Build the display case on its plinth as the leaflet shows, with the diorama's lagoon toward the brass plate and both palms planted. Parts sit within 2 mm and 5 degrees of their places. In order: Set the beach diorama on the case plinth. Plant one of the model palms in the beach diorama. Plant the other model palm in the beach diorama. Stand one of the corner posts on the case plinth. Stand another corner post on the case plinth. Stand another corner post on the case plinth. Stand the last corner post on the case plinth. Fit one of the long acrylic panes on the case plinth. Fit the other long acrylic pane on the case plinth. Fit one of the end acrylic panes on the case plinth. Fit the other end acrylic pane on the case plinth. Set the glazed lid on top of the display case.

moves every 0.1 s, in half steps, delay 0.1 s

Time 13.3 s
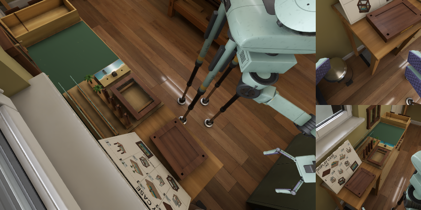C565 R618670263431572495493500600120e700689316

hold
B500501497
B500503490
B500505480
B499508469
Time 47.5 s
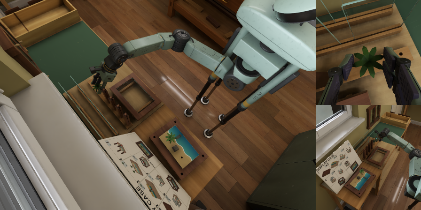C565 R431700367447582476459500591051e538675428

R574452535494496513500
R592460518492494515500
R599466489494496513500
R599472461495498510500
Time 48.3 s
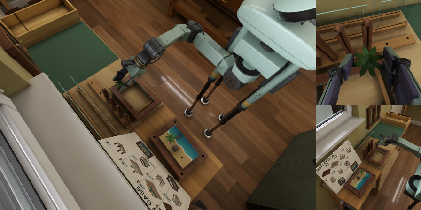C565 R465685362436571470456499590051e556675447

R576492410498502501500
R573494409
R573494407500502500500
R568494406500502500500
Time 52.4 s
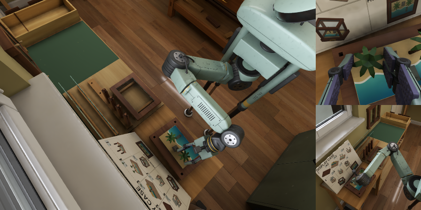C565 R542700280445581480467500594051e525648367

hold
R500502500502500499513
hold
hold
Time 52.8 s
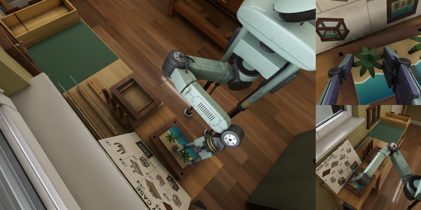C565 R542700280445581481467500594053e525648367

hold
R500496500
R500476500
R498452501
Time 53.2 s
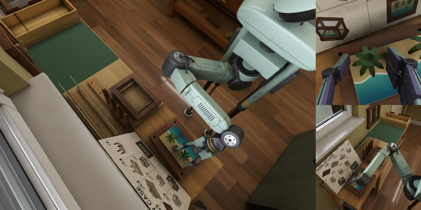C565 R542700280445582481467499594064e525648367

R490444508500504500500
R476450516500508500500
R452464534501516497500
R431474552501524496500
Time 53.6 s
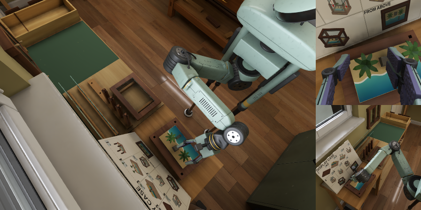C565 R540689282445582483469499595064e527644369

R417480561500530494500e499508561
R414482564500530494500e500510559
R412482565503530495500e502508556
R415480563501530496500
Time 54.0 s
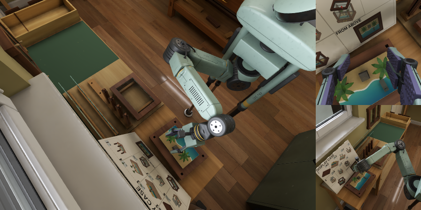C565 R524685294446584494488500599064e527645382

R412480566501532496500
R412480565500530494500
R414482564500530494500
R414482564499530496500
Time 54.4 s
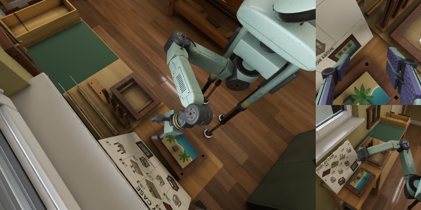C565 R505680307450587505510500599064e528645392

R414482564499530496500
R414482564499530496500
R414488564499530496500
R414494564499530496500
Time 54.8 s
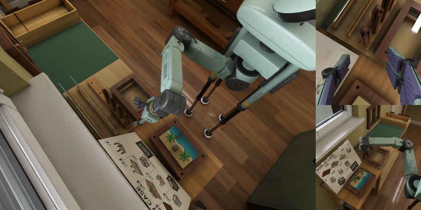C565 R487677321456589515532500595064e530645398

R412498565499532496500
R414500564497532497500
R414502564497530497500e492512490
R412506565497530497500
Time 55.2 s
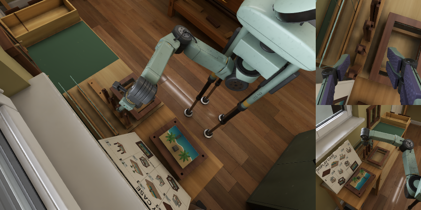C565 R469676335464591522552500585064e530645399

R415510561497528497500
R422508557497528499500
R438506543497522499500
R455506529498514501500
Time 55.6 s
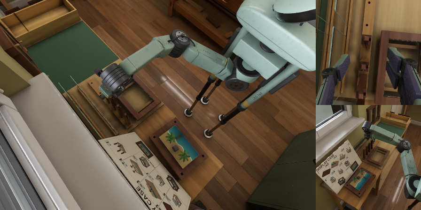C565 R451677348473592527569499572064e528647394

R475504514500508500500
R490502503
R497500499501500502500
hold
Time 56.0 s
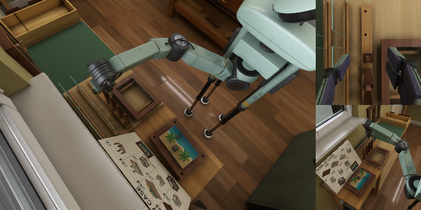C565 R445678353476593528575499567064e527648390

hold
hold
R498524501500500500472
R499546503
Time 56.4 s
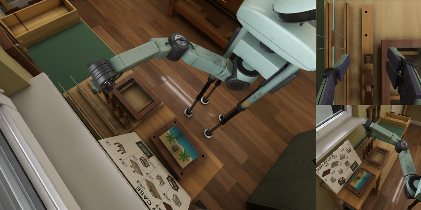C565 R445678353475593528574500567064e527648391

R497560505
R497558505
R497548505
R499534503
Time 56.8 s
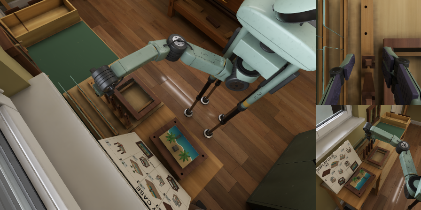C565 R445688353475593528574500567048e526653394

R498520501
hold
hold
hold
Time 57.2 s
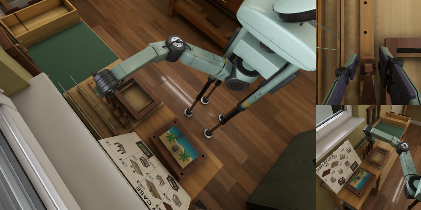C565 R444694354475593528574500567036e525656396

R502498499500498500464
hold
R500500500500500500500
hold
hold
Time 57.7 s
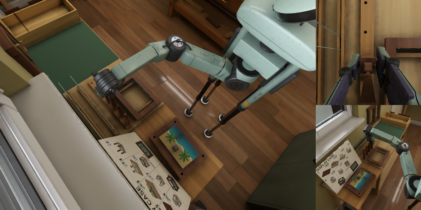C565 R444694354475593528574500567024e526655396

hold
hold
hold
R500486500
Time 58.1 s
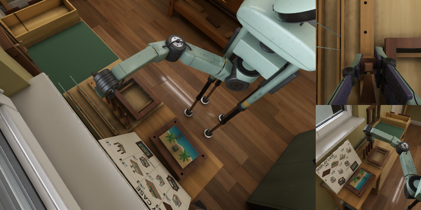C565 R444694354475593528574500567019e526655396

R503460501500498500500
R511446501500490500500
R524448503500478500500
R533456504500468500500
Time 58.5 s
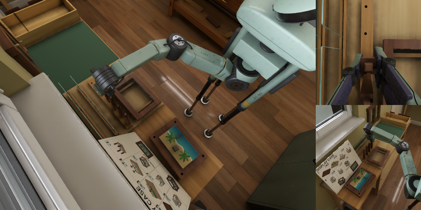C565 R445687354474593527572500569019e526652396

R539460504500464500500
R543464503500462500500
R545464502499462498500
R545464502499462498500
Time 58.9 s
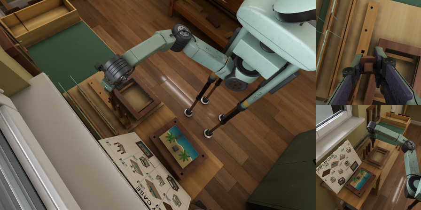C565 R453678354467592520553500585019e531648406

R547466502499462498500e520500542
R548470499499460498500
R549472497499460498500
R551474496502462499500
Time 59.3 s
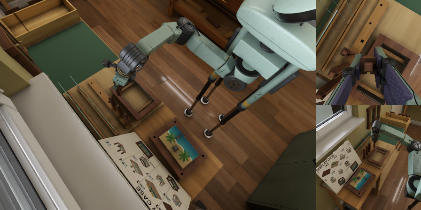C565 R463671355463593510526500597019e536647416

R553476495502462499500
R554478493499462498500
R556478490499460498500
R560482489499460498500e520500529
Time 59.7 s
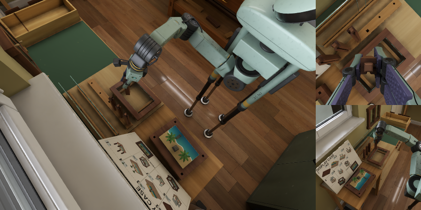C565 R474666353462592500498500600019e541648423

R561486487499460498500e529486531
R565490485499460498500e526492529
R568494482499460498500
R568498478499460498500
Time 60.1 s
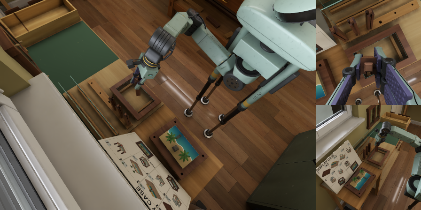C565 R487663351464593489469500595019e546646430

R572502475500460500500
R575508471500462500500
R580514468499462498500e516498516
R581518465501460497500e514494512
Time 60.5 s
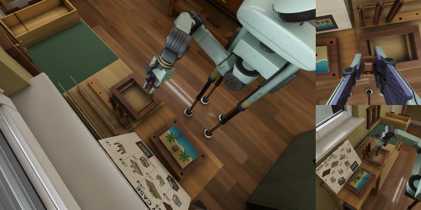C565 R502663346468592479444499583019e547650433

R582520461501460497500
R577522458499462498500
R576522454499460498500
R571520454499460498500
